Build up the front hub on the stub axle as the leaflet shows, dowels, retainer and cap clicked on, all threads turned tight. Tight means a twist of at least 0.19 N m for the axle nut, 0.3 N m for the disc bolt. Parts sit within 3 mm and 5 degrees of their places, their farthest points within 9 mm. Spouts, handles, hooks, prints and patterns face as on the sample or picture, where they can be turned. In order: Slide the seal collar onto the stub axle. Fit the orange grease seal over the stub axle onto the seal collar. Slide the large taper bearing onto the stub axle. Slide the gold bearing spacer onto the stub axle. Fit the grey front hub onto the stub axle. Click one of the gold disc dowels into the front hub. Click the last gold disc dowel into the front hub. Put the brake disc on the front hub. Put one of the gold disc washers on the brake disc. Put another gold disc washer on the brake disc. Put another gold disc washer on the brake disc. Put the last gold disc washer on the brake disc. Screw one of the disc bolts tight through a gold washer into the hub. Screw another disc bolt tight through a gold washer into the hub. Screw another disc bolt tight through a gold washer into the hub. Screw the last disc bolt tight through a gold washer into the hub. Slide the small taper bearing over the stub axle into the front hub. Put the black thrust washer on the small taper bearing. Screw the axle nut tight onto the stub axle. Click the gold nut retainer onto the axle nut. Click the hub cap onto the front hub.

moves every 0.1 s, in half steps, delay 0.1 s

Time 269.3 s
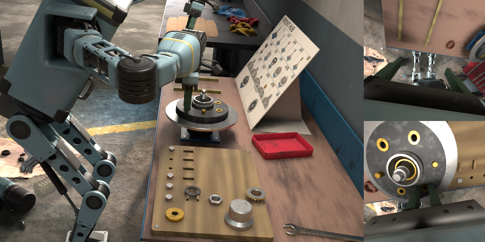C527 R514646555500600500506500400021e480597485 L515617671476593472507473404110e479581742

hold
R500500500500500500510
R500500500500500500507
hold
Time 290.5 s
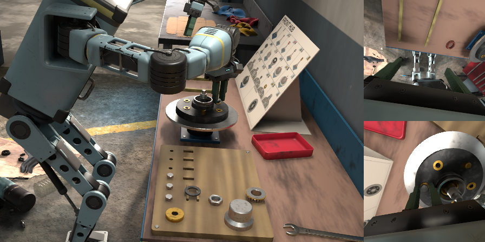C527 R541644570500600499435500424024e498598505 L515617671476593472507473404110e479581742

R500500500500394500500e499494498
R500500500500394500500
R500500500500418500500
R500500500500460500500
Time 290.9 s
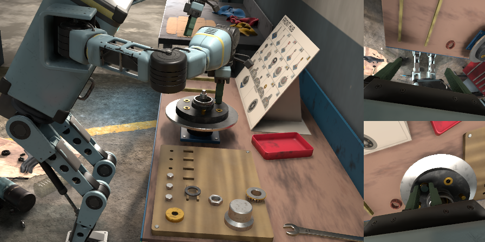C527 R541644570501600499510499400024e498597505 L515617671476593472507473404110e479582742

hold
hold
R500500500500502500476
hold
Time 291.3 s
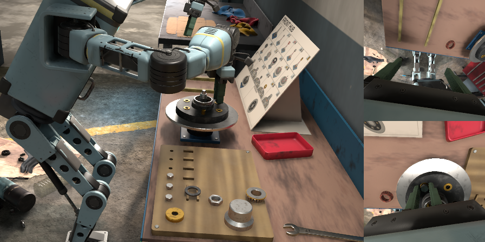C527 R541644570501600499527499404024e498597505 L515617671476593472507473404110e479582742

hold
R500500500
R500500500500524500500
R500500500500566500500
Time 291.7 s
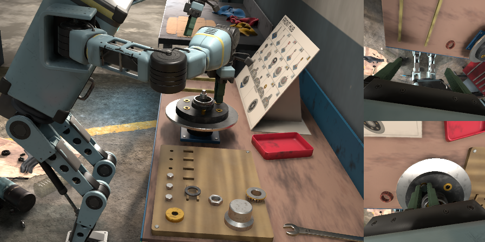C527 R541644570501600499524499403016e498597505 L515617671476593472507473404110e479582742

R500500500500596500500
R500500500500606500500
R500500500500606500500e500496500
R500500500500606500500
